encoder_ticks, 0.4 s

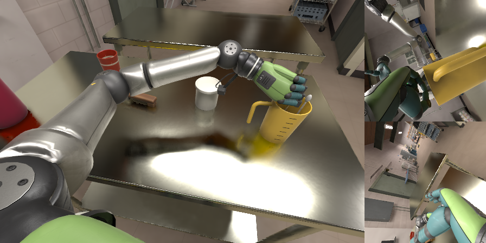R joints 53 37 -7 122 -102 72 -65, 495 -123 1370, 8 99 8, 93 -4 -37, 96, tips 15 -12 123, 21 106 124, 4 106 125, -13 107 122, -28 104 102. L joints 72 38 -66 91 129 -45 -133, 601 -9 1146, 65 -69 -32, 73 69 0, 0, tips 18 -38 106, 19 -51 107, 7 -44 66, -10 -42 59, -21 -41 53. Camera 115 44 1450, 55 38 -74, 57 -82 0
2649,2471,1967,3435,886,2868,1307,96,15,-12,123,21,106,124,4,106,125,-13,107,122,-28,104,102,2862,2477,1298,3088,3515,1538,534,0,18,-38,106,19,-51,107,7,-44,66,-10,-42,59,-21,-41,53

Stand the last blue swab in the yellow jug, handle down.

2649,2471,1967,3435,886,2868,1307,96,15,-12,123,21,106,124,4,106,125,-13,107,122,-28,104,102,2850,2477,1300,3088,3511,1540,526,0,18,-39,105,19,-49,106,7,-44,65,-10,-42,58,-21,-41,53
